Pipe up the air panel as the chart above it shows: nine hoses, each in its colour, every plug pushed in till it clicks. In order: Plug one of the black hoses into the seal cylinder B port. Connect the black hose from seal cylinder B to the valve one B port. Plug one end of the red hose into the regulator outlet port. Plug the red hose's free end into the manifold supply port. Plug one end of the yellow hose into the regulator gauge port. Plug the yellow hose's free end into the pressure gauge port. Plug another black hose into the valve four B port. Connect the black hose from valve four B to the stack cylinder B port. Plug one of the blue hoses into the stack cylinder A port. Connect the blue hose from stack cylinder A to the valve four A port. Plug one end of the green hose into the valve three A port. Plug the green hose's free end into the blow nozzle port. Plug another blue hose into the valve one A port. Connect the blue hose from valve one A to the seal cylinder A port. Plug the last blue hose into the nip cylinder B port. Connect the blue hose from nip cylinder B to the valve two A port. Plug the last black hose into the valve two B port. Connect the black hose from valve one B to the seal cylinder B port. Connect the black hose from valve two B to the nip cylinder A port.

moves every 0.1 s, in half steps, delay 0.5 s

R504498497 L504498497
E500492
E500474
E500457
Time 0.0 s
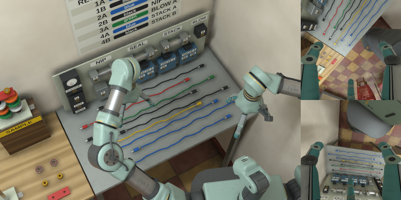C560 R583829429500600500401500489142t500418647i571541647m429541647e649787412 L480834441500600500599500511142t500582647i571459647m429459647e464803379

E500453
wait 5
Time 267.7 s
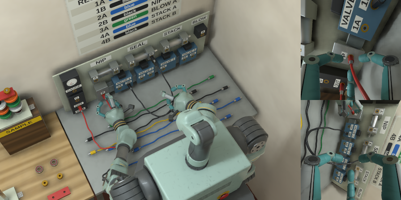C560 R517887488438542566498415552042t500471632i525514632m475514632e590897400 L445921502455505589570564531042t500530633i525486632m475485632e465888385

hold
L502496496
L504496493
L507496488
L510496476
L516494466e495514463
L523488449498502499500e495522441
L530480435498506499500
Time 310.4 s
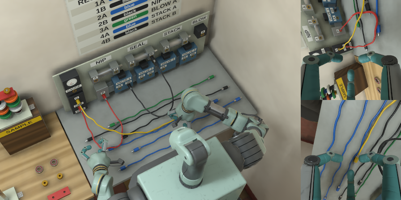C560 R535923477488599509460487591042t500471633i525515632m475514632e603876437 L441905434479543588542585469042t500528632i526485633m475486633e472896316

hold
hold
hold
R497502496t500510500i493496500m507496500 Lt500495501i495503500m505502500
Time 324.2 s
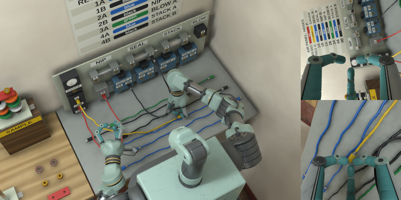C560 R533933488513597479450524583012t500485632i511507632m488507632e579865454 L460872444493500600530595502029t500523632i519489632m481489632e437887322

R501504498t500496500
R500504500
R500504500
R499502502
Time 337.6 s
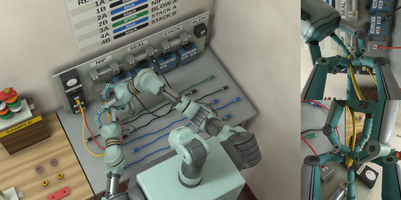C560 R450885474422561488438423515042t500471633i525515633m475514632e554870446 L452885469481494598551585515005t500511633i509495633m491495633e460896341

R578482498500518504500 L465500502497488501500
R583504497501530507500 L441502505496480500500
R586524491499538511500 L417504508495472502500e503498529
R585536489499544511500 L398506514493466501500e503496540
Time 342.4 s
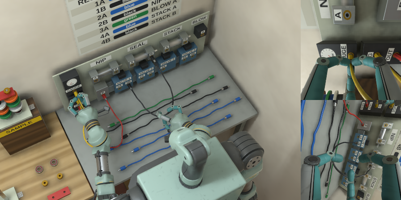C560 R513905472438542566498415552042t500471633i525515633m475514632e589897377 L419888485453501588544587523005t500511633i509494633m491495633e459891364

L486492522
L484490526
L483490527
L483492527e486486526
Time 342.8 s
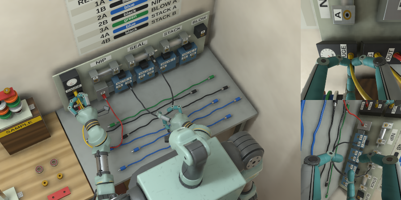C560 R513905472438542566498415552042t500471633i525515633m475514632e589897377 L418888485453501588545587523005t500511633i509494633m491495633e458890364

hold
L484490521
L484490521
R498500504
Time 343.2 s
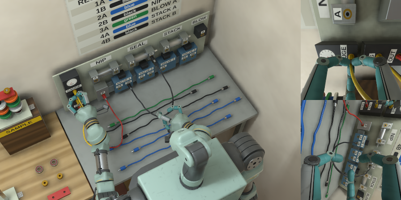C560 R513905472438542566498415552042t500471633i525515633m475514632e589897378 L417888487453501588545587522005t500511632i509494632m490495633e458890366

hold
hold
hold
L494494506
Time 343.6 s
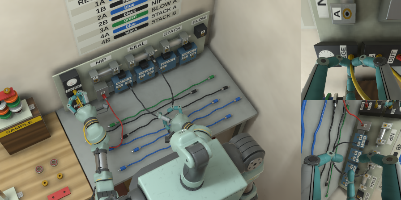C560 R513904471438542566498415552042t500471633i525515633m475514632e589897378 L417888487453501588545587522006t500511632i509494632m490494632e457889367

L500498496
L502498492
Lt500483488
Lt500491492i487508488m514508487
Lt500505499i503499497m498499496
Lt500516500i515492500m486492499
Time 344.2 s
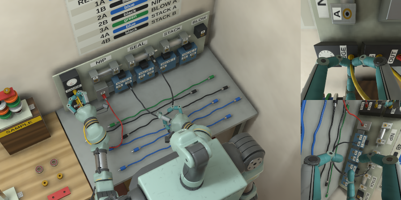C560 R513904472438542566498415552042t500471633i525515633m475514632e589897378 L417888487453501588545587522006t500511632i509495632m490494632e457889367

L503498495t500519502i518490501m484491501
Lt500515502i516491502m485491502
Lt500508500i507496501m493496501
Lm498499500
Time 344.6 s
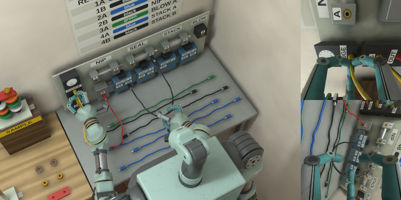C560 R512905473438543566498415553042t500471633i525515633m475514632e589897378 L417888487453501588545587523005t500511633i508494632m490494633e457890366

Lt500499499
hold
hold
Lt500499500
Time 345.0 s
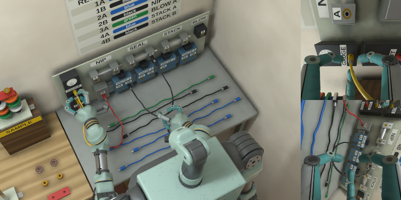C560 R513905472438542566498415552042t500471633i525515633m475514632e589897377 L418888487453501588544587523041t500529634i525485633m476486632e458890365

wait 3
L502496492
L505496487
L512496477
L518494466
L526490451
L533484434
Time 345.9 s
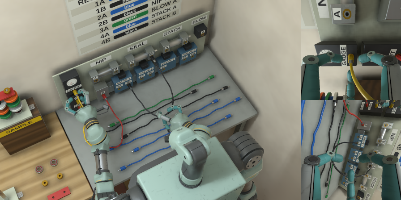C560 R513905472438542566498415552042t500471633i525515633m475514632e589897377 L418888487453501588544587523042t500529633i525485633m475486632e458890365

L541474420496500498500e492516426
L545468411495500497500e489514419
L550460406491500495500e485510422
L550456406489500494500
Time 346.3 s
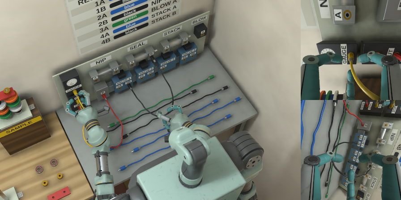C560 R513905472438542566498415553042t500471633i525515633m475514632e589897377 L419888484453501588545587523042t500529633i525485633m475486632e458891363

L550452406488500493500
L548452410486502492500
L546454418486502492500
L538460429488500493500e509504466
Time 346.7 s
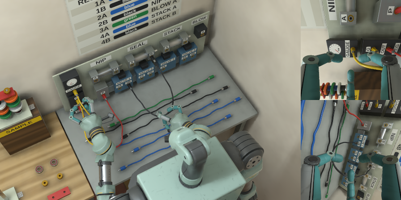C560 R513905472438542566498415552042t500471633i525515633m475514632e589897377 L425885473453503588545587521042t500529633i525485633m475486632e458894351

L529468445
L521478461495500497500
L512486477
L507492488498500499500
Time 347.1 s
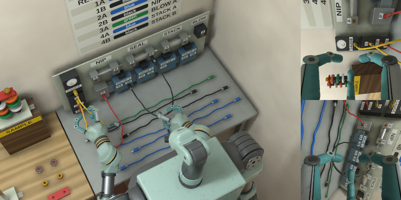C560 R513905472438542566498415552042t500471633i525515633m475514632e589896377 L433878458454510588548586516042t500529633i525485633m475486632e457895340

hold
hold
hold
hold
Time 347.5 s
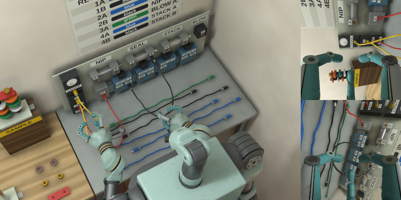C560 R513905472438542566498415552042t500471633i525515633m475514632e589896378 L438873448454516587551585511042t500529633i525485633m475486632e459896335

B500499499
B503493492
B509482479
B516467462
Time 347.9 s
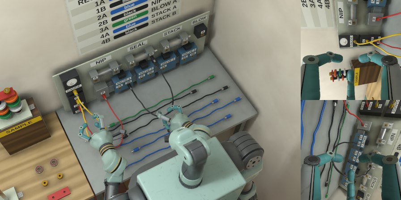C560 R513905472438542566498415552042t500471633i525515633m475514632e589896378 L439873447454517587551585510042t500529633i525485633m475486632e459896334

B521455448
B524445438
B525441432
B526439431
B524443434
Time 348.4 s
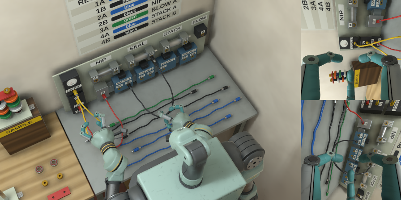C560 R516904474440542568499415552042t500471633i525515633m475514632e591897379 L442872450456517588552585509042t500529633i525485633m475486632e461896338

B522450442
B517461453
B512473468
B506487485
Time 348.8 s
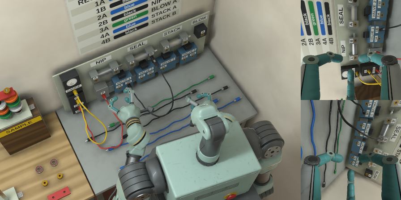C560 R552905493451543576507415552042t500471633i525515633m475514632e610896386 L474873482471518594552585500042t500529633i525485633m475486632e475896367

hold
hold
hold
hold
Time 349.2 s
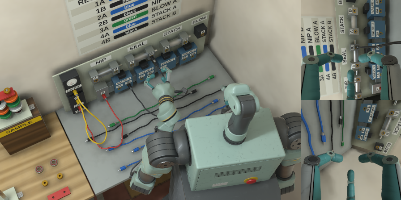C560 R590905504464542583516415550042t500471633i525515633m475514632e628896389 L512872506487517598551585492042t500529633i525485633m475486632e492896392

hold
hold
hold
hold
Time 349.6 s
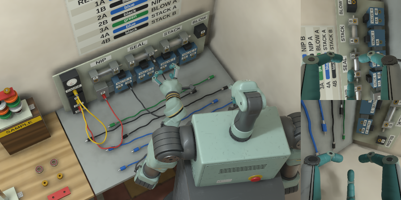C560 R595905505467542584517415550042t500471633i525515633m475514632e631897389 L516872509489517598551585491042t500529633i525485633m475486632e495896396

hold
hold
hold
hold
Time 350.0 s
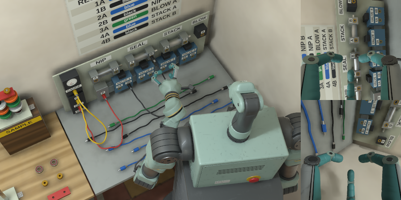C560 R595905506467542584517415550042t500471633i525515633m475514632e631897390 L517873509489517598551585490042t500529633i525485633m475486632e495896397

L506502499500502504500
L510508499499502508500
L520516500496504516500
L528524503493506523500
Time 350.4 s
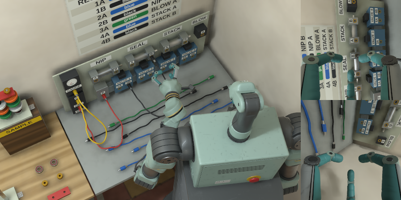C560 R595905505467542584517415550042t500471633i525515633m475514632e631896390 L517872509489517598551585491042t500529633i525485633m475486632e495896397

L538534506490510533500
L545544507489512541500
L551550508489512545500
L555552508489514547500e501496526
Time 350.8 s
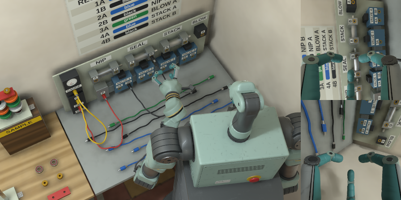C560 R595905506467542584517415550042t500471633i525515633m475514632e631896390 L517873509490517598550586490042t500529633i525485633m475486632e495896397

L557552509488514549500e503496530
L557554509486514549500e504496535
L555554508486514549500
L555554508486514549500
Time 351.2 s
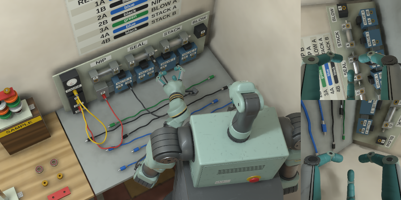C560 R595905505467542584517415550042t500471633i525515633m475514632e631896390 L522877510491520598538591485042t500529633i525485633m475486632e495896398

L551548508485516547500
L547542507483516546500
L538534504481518542500
L530526503477520542500
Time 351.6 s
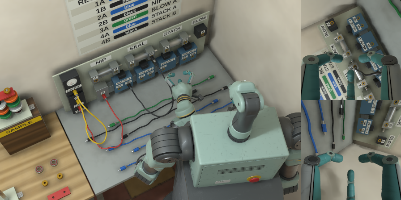C560 R595905506467542584517415550042t500471633i525515633m475514632e631896390 L531886512492524597512597477042t500529633i525485633m475486632e496895402

L520518502473522539500e489486545
L514510502472524537500
L510506501470524535500
L510504499470524535500
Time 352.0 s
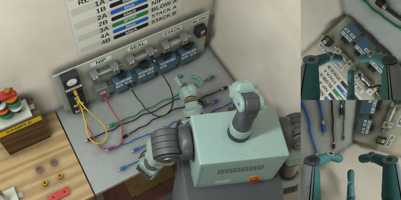C560 R595905506467542584517415550042t500471633i525515633m475514632e631897390 L539895513492529595484594470042t500529633i525485633m475486632e498895408

L510504499468524535500
L510502499470524535500
L510502501468524535500
L510502501470524535500
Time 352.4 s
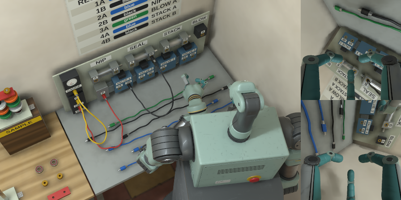C560 R595905505467542584517415550042t500471633i525515633m475514632e631896390 L544900514495541591457581461042t500529633i525485633m475486632e498893414

L510502501468524535500
L510504501470524535500
L510502501470524535500e531480550
L510504501470524537500e533480548
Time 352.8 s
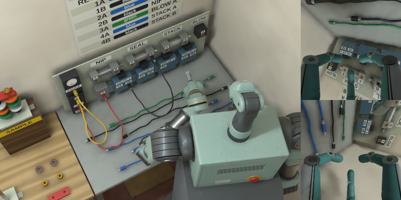C560 R595905506467542584517415550042t500471633i525515633m475514632e631896390 L546902514498555583437564456042t500529633i525485633m475486632e498891421

L510504501470524537500e537478547
L508504501470524535500e539478543
L508506501470526533500
L508508501472528531500
